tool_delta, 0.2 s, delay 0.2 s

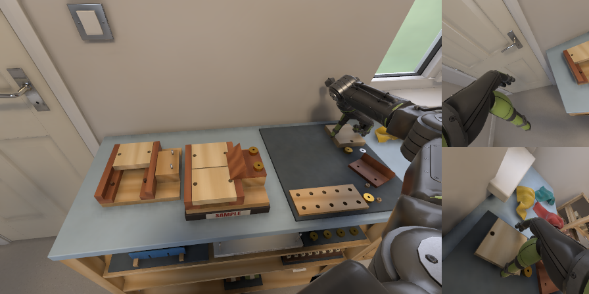R 477 480 583, 2 100 -1, 99 -2 10, 96, tips 15 -12 123, 23 106 124, 6 106 126, -10 40 66, -21 39 60. L -501 201 178, 1 100 0, 45 0 -89, 96, tips 15 12 123, 21 -106 124, 4 -106 125, -13 -107 122, -28 -104 102. Base. Camera 519, 0 69 73, 100 0 0

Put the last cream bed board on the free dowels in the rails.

R500500511t500500500i500500501m500500500r500500500l500500500 L500500500500500500500t500499500 B500500500
